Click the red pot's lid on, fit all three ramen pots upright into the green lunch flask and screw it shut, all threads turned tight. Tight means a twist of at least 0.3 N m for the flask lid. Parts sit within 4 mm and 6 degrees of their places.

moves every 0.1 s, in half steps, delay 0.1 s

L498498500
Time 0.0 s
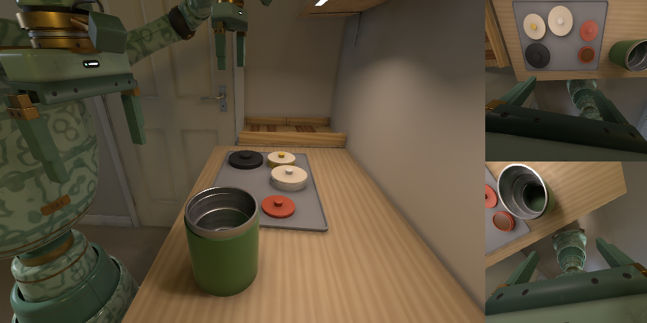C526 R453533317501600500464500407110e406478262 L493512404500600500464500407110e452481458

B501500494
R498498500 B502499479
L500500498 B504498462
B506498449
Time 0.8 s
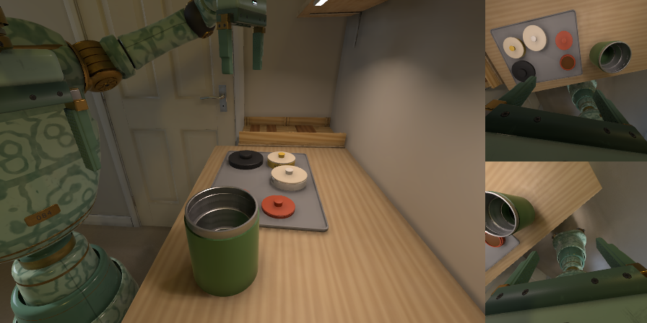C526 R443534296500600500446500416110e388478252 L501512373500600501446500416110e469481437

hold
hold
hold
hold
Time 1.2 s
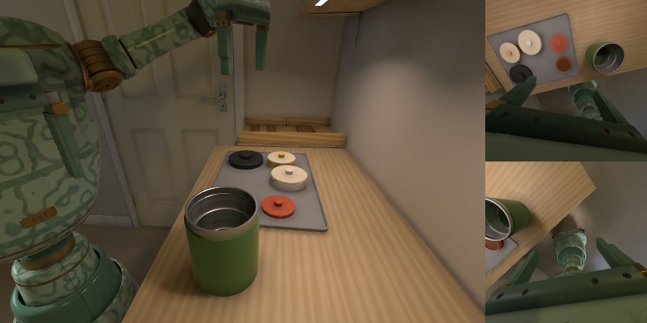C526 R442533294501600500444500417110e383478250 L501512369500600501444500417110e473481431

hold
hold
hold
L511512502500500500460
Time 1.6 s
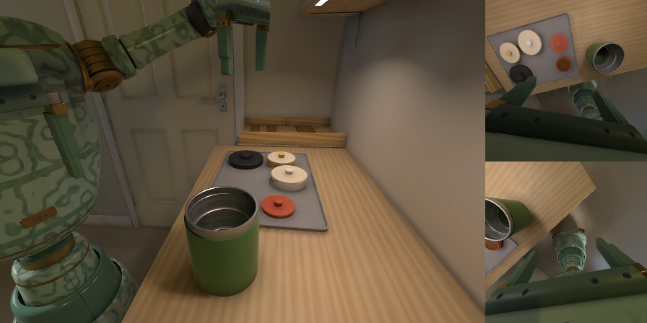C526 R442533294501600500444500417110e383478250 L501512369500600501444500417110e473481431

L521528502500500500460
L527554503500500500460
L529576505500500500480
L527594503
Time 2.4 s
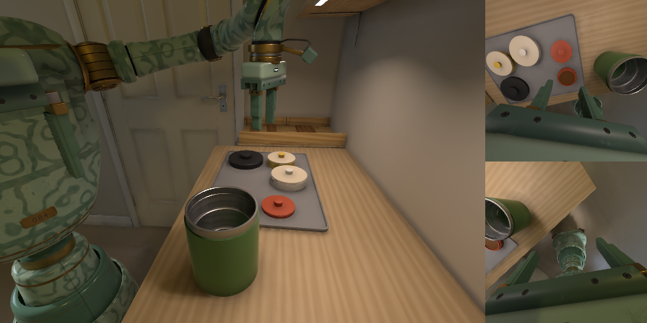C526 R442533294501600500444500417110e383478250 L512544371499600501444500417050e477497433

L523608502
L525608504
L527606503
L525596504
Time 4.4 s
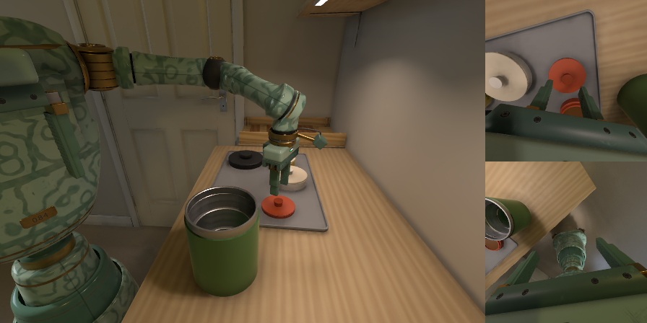C526 R442533294500600500444500417110e383478250 L522585372500600500444500417050e479516429

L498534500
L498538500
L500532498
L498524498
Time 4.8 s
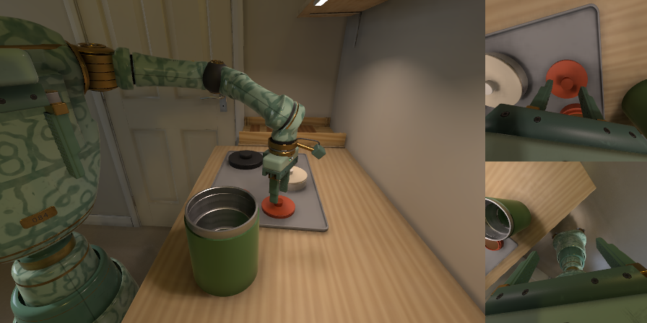C526 R442533294501600500444500417110e383478250 L522592372500600500444500417050e479519427

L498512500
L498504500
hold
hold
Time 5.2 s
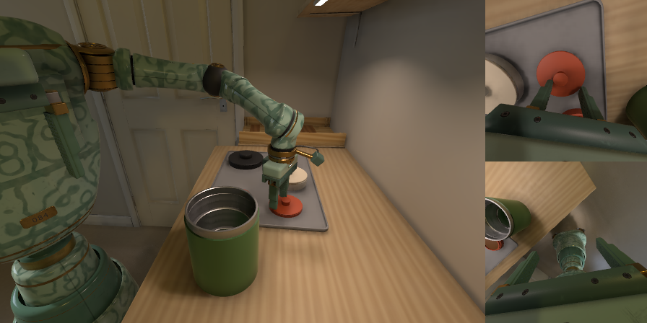C526 R442533294501600500444500417110e383478250 L522595372500600500444500417050e479521427

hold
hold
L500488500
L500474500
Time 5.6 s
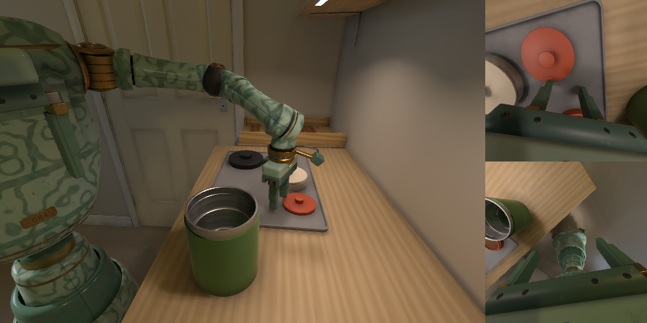C526 R442533294501600500444500417110e383478250 L522595372500600500444500417050e479521426

L498464500
L498460500
L498464500
L500474502
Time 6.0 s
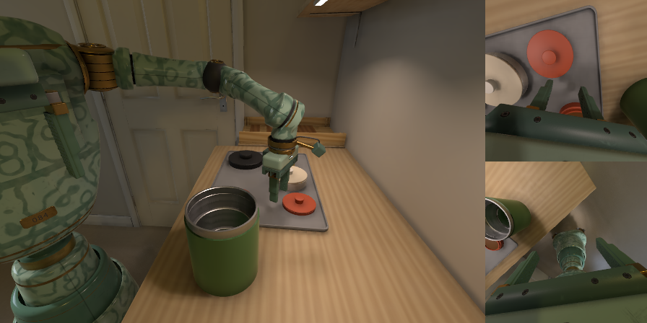C526 R442533294501600500444500417110e383478250 L522588372500600500444500417050e479518428

L500486502
L498494500
hold
hold
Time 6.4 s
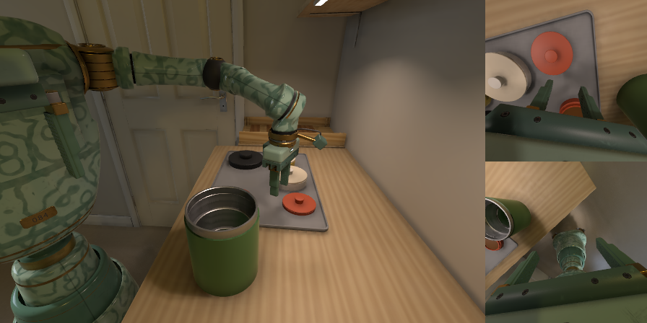C526 R442533294500600500444500417110e383478250 L522585372500600500444500417050e479517428

L515502504
L534506506
L552508509
L563512509
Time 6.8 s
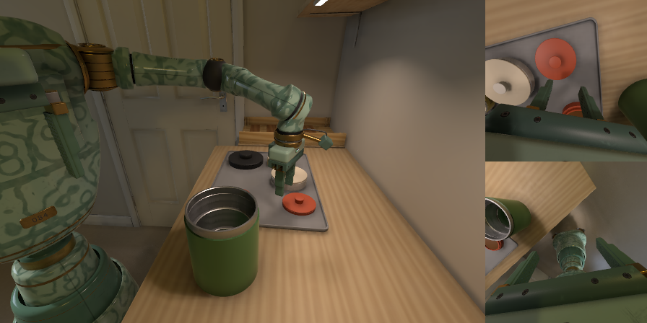C526 R442533294501600500444500417110e383478250 L527586373499600500444500417050e480517426

L552522507
L531532505
L515536504
L504532501
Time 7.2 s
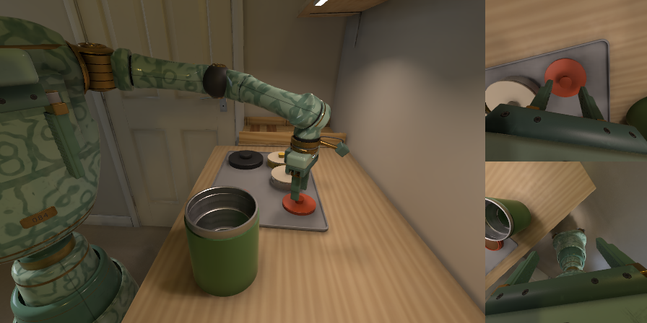C526 R442533294501600500444500417110e383478250 L537591375499600500444500417050e481521418

L500518500
L500504500
hold
hold
L500498500500500498460
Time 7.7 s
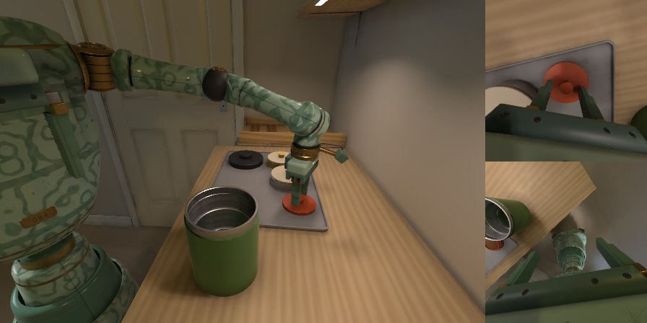C526 R442533294501600500444500417110e383478250 L537595375500600500444500417050e481523417

L500498500500500498460
L498500500500500500460
L498500500500500500490
L498492500500500500490
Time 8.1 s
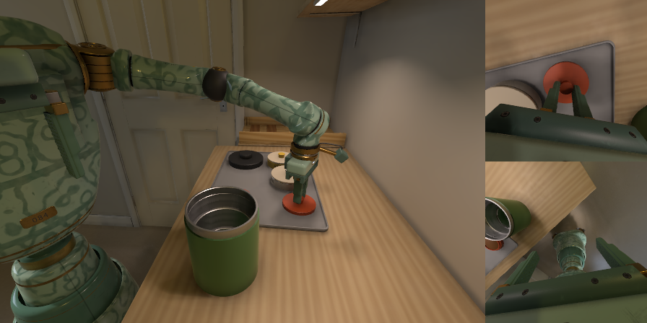C526 R442533294501600500444500417110e383478250 L537595375500600500444500417024e481523417

L498478500500500500490
L490464500e501476516
L472456501
L446458503
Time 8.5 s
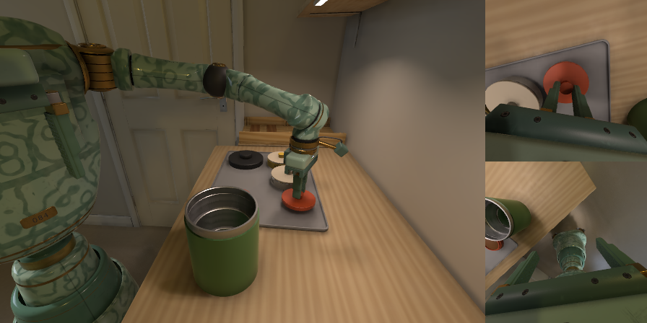C526 R442533294500600500444500417110e383478250 L535590374501600500444501417024e481520419

L421468503
L408480506
L405488504
L409494504
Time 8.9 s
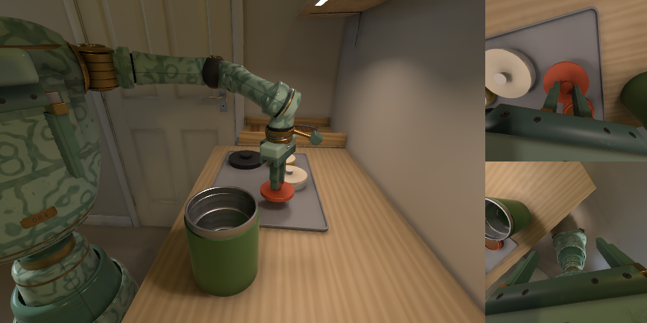C526 R442533294500600500444500417110e383478250 L519584375502600500444501417024e478516432

L421496502501500504500
L438498503
L456500502
L472500501
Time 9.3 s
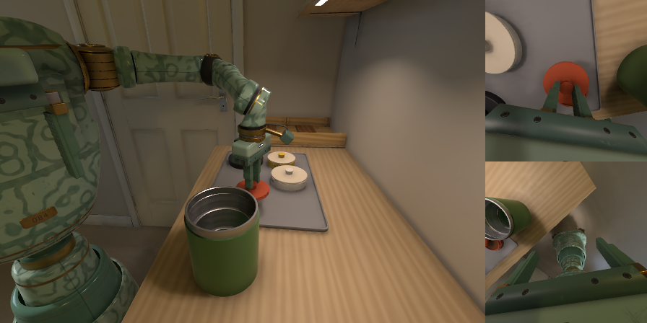C526 R442533294500600500444500417110e383478250 L504583375501600500444501417024e475515440

hold
hold
hold
L484502503
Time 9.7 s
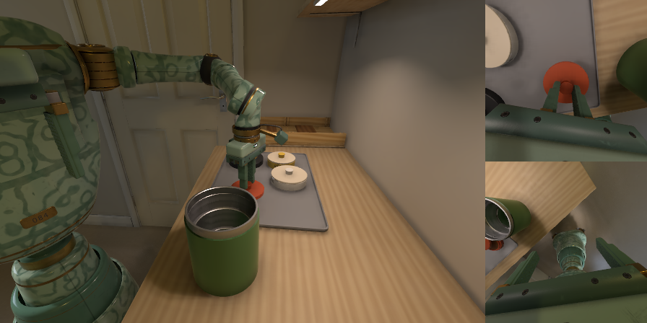C526 R442533294500600500444500417110e383478250 L501583375500600500444500417024e474515441

L468504504
L464502504
L470504503
L482510503
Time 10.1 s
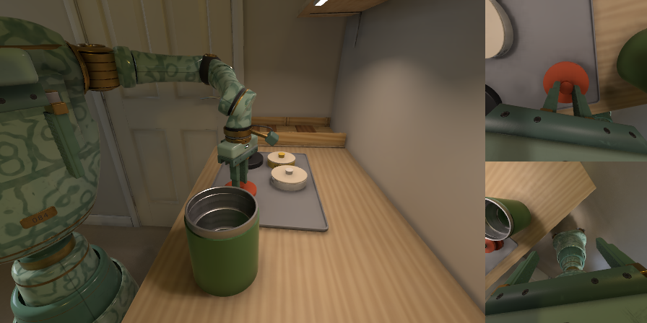C526 R442533294501600500444500417110e383478250 L496584376500600500444500417024e473515443

L492514501
L498516500
L500518500
L500516500
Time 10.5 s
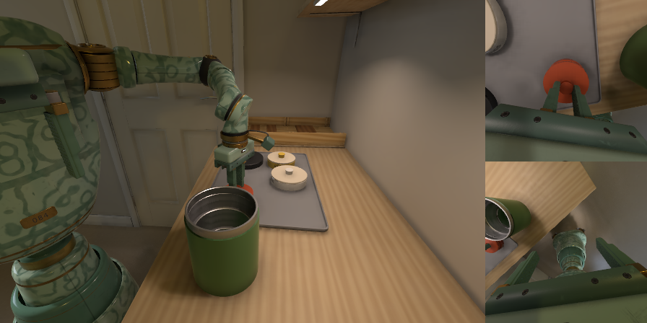C526 R442533294501600500444500417110e383478250 L494587376500600500444500417024e473516443

L500514500
L500514500
L498514500
L498516500
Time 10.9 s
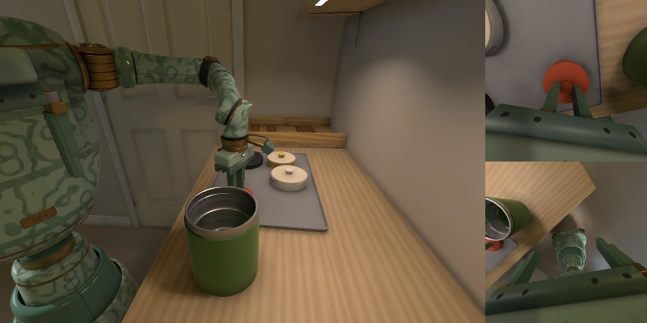C526 R441533294501600500444500417110e383478250 L494589376500600500444501417024e473517442

hold
hold
L500498502
L500480500
L500448498
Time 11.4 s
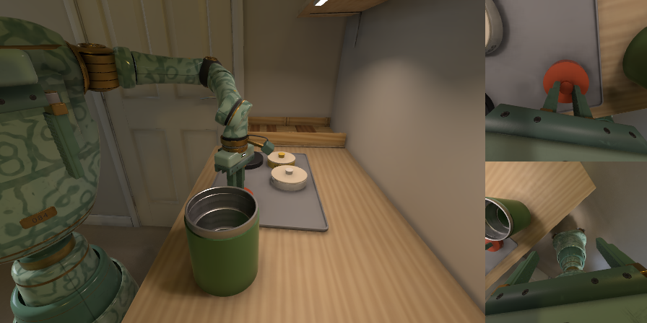C526 R442534294500600500444500417110e383478250 L494589376500600500444500417024e473517443

L497422494
L496406487e505462493
L496400478
L496400466
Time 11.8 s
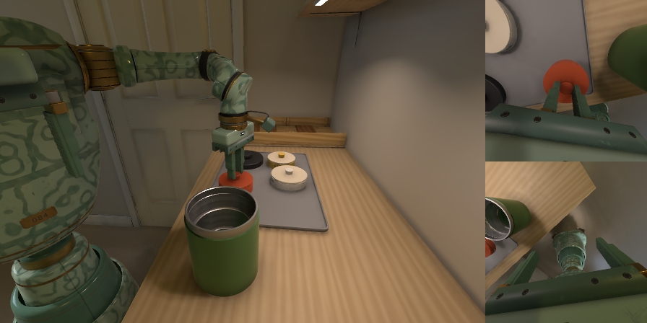C526 R442533294501600500444500417110e383478250 L494570373500600500444500417024e474509442

L494402456
L493408446
L491418435
L490434420
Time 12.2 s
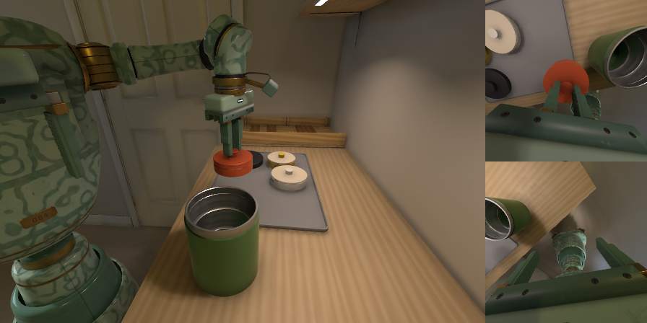C526 R442533294500600500444500417110e383478250 L493552363500600500444500417024e477503435

L491452410
L489474404
L489492402
L491508410
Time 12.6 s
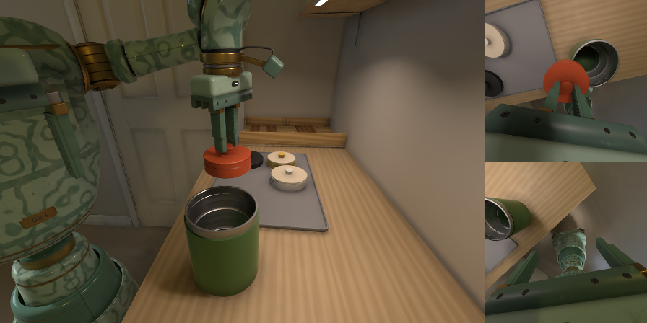C526 R442533294500600500444500417110e383478250 L491544344500600501444500417024e481495417

L491516422
L494516444
L496512466
L497506484
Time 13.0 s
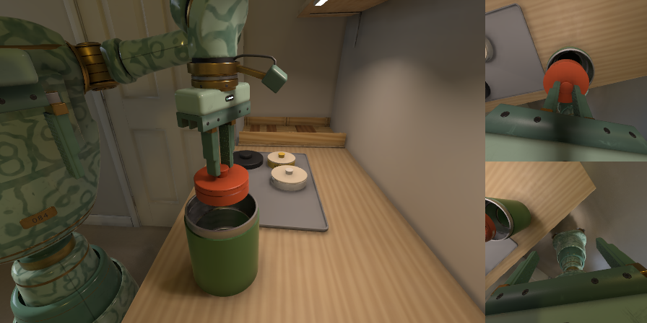C526 R442533294500600500444500417110e383478250 L490547329500600501444500417024e482495401

hold
hold
hold
hold
L498506498
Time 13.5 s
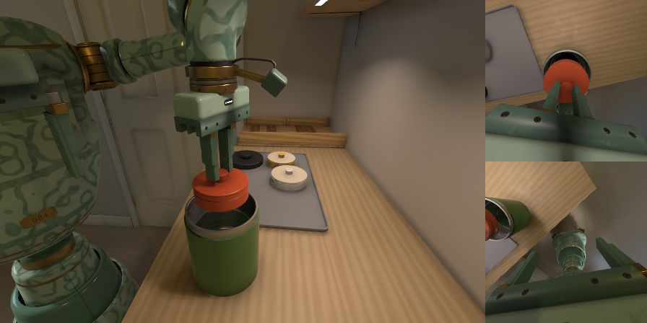C526 R442533294501600500444500417110e383478250 L490548327500600500444500417024e482496399

L498514498
L498520498
L500528500
L500540500
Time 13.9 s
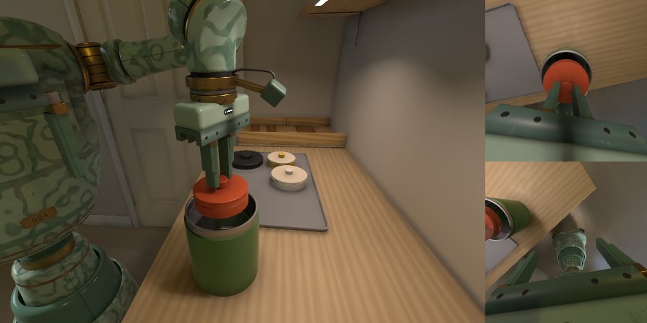C526 R442533294501600500444500417110e383478250 L489551327500600500444500417024e482498399

L500550500
L498558500
L498560500
L498558500
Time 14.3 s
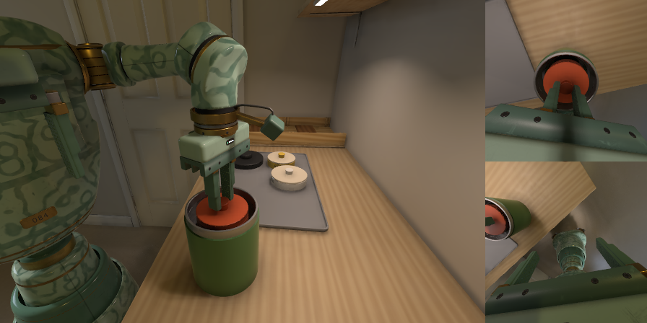C526 R442533294501600500444500417110e383478250 L490565327500600500444500417024e483506399

L500552500
L500542500
L498528502
L498512502
